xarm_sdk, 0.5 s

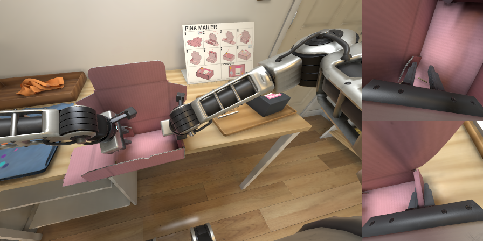R 464 -71 824, 57 3 -82, 6 -100 0, 9. L 451 107 842, 46 -18 -87, -89 -14 -44, 30. Base. Head -13 46. Camera 119 -18 1231, 68 -15 -72, -22 -98 0
right.set_servo_cartesian([464.2, -71.1, 824.4, 180.0, -34.8, 3.3])
right.set_gripper_position(69)
left.set_servo_cartesian([451.4, 107.2, 841.8, -153.1, -13.1, -87.4])
left.set_gripper_position(229)
base.move(0.0, 0.0, 0.0)
head.move(-12.6, 45.7)

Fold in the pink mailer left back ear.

right.set_servo_cartesian([463.4, -70.2, 824.4, 180.1, -34.9, 3.9])
right.set_gripper_position(1)
left.set_servo_cartesian([414.9, 154.6, 852.5, -161.3, -9.9, -102.4])
left.set_gripper_position(67)
